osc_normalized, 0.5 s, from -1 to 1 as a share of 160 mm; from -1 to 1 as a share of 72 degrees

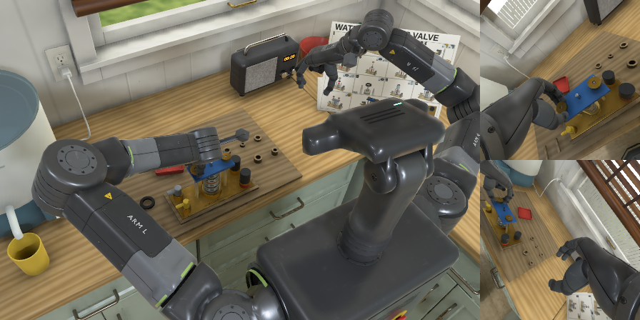R 458 -292 302, 0 -1 -100, 85 52 0, 52, tips 15 13 124, 24 80 125, 6 81 125, -10 40 66, -22 39 60. L 466 55 151, -1 -1 -100, -100 7 1, 19, tips 16 -30 124, 24 -63 126, 6 -65 125, -9 -40 60, -21 -40 54. Base. Camera -178 337 994, 55 -36 -75, -50 -87 5

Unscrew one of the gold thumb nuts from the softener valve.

[0.002, 0.001, -0.001, 0.000, 0.000, 0.000, -0.09, 0.000, 0.000, 0.000, 0.000, 0.000, 0.000, 0.000, 0.000, 0.000, 0.000, 0.000, 0.000, 0.000, 0.000, 0.000, 0.008, -0.002, 0.002, 0.007, -0.005, 0.830, 0.90, 0.000, 0.000, 0.000, 0.000, 0.000, 0.000, 0.000, 0.000, 0.000, -0.005, -0.010, -0.016, -0.003, -0.007, -0.006, 0.000, 0.000, 0.000]
